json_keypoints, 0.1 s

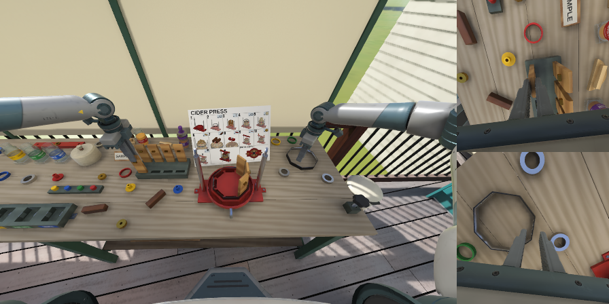R 650 -382 82, 0 0 -100, -75 66 0, 28. L 605 420 146, 0 0 -100, 100 0 0, 11. Base. Head -1 46. Camera 137 -1 664, 69 -1 -72, -2 -100 0
{"right": {"points": [650.0, -382.3, 201.6, 667.7, -398.1, 81.5, 631.9, -366.6, 81.6]}, "left": {"points": [604.4, 419.8, 266.0, 620.4, 419.7, 146.0, 589.2, 419.6, 145.9]}, "base": [0.0, 0.0, 0.000], "head": [-0.019, 0.804]}

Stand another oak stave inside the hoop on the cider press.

{"right": {"points": [649.9, -382.3, 201.6, 667.6, -398.0, 81.6, 631.8, -366.5, 81.6]}, "left": {"points": [604.3, 420.0, 270.9, 615.0, 420.0, 150.9, 594.8, 419.9, 150.8]}}
